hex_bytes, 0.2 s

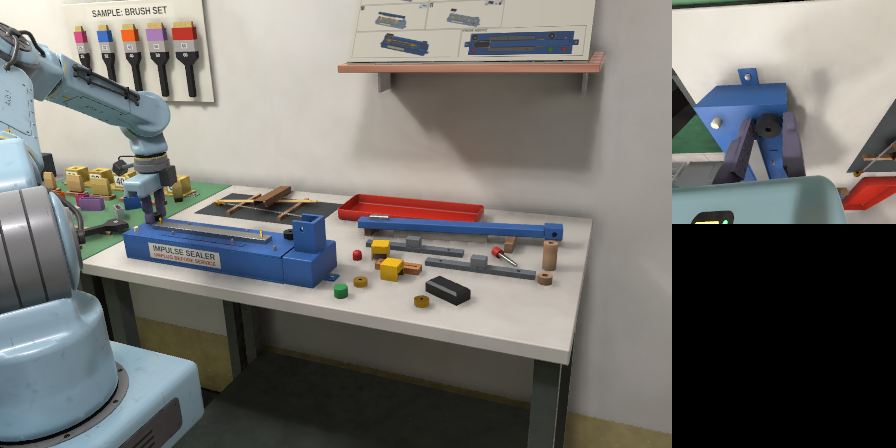R -382 387 1152, 0 100 0, 26 0 97, 32. Base. Camera 454, -2 35 94, 100 5 0

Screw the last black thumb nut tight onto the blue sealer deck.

85A7EE7F98007FF26B8D8800800800
